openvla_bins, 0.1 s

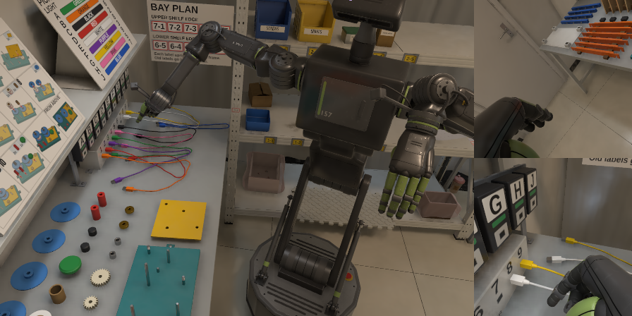R -395 -165 1537, -60 60 53, 8 -61 79, 11, tips 15 28 124, 15 65 125, 7 43 74, -10 40 66, -21 39 59. L 324 72 799, -6 80 60, 44 -52 73, 96, tips 15 12 123, 21 -106 124, 4 -106 125, -13 -107 122, -28 -104 102. Base. Camera 889, 6 -80 -60

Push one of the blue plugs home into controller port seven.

143 125 137 126 126 127 28 128 128 128 128 128 128 128 128 128 128 128 128 128 128 128 128 128 128 128 128 128 255 128 128 128 128 128 128 128 128 128 128 128 128 128 128 128 128 128 128
